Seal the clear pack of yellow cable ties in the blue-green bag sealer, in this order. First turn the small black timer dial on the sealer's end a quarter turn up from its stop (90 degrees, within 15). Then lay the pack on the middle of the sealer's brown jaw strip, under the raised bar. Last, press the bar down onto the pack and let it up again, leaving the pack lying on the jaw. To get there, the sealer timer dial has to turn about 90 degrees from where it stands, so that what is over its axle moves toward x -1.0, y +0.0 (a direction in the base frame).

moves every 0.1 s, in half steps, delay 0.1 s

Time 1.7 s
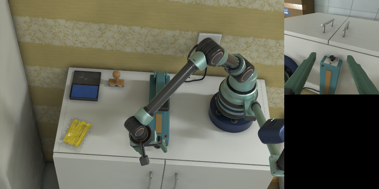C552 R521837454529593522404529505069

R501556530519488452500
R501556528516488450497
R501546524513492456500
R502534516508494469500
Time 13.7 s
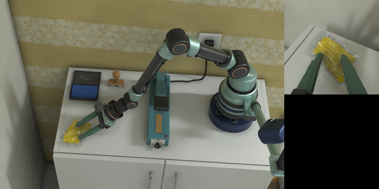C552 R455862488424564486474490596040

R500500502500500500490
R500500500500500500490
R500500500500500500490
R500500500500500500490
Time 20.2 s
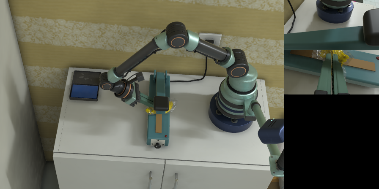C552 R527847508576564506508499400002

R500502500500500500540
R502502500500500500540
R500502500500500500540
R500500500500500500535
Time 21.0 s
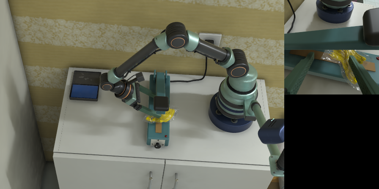C552 R527847508577564506509499400078

R469464493502500518500
R458448487501500528473
R459442479502502538500
R467442472503502546481
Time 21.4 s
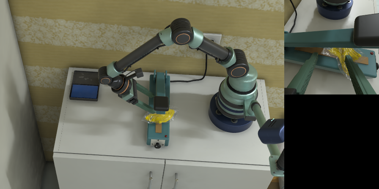C552 R521840506568573506508501400050

R474440467504504550500
R478438466500504550489
R484430470498502549500
R493424473493500547495
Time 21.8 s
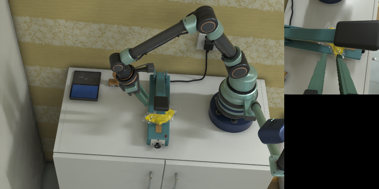C552 R516828500539592507505505400020

R510424479491494545500
R526432483489486544492
R541456489489476544500
R549480490491472541495
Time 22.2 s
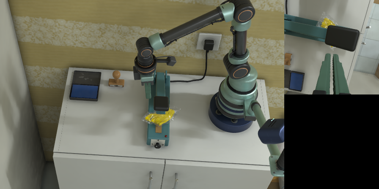C552 R517813495506600502508501400005

R544496495494474533500
R534504496497480523500
R518504496497490512500
hold
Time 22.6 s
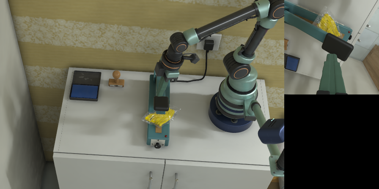C552 R526811493482598495526500403000

R502500500500500500500
hold
hold
R489502507501510492500
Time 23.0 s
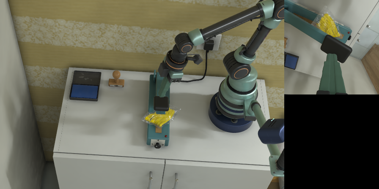C552 R527811493480598494527500404000

R474508515502520484500
R459518527503530473500
R449530532506534465500
R453546532507522459500
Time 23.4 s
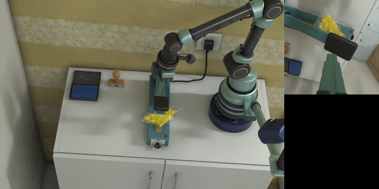C552 R523812495487599497518499402000

R467562524507502455500
R489576511503480455500
R508582501499466456500
R522574499497470454500
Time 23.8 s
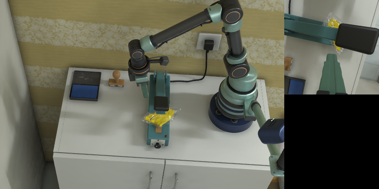C552 R515825501522598503511501401000

R527562505500484452500
R532548512506500451500
R534536518512512450500
R537530520515518454500
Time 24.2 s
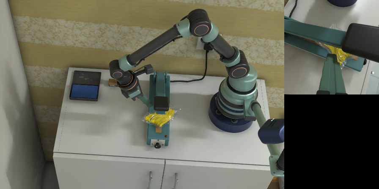C552 R519837502549587507524495403000

R538530518515516458500
R538534512511510473500
R531536507
R520528502
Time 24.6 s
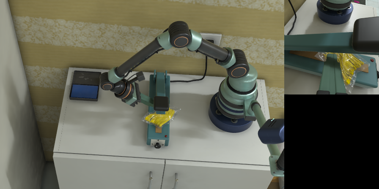C552 R528844506576564508511499401000

R508518501
R502508500
hold
R500506500500500502500
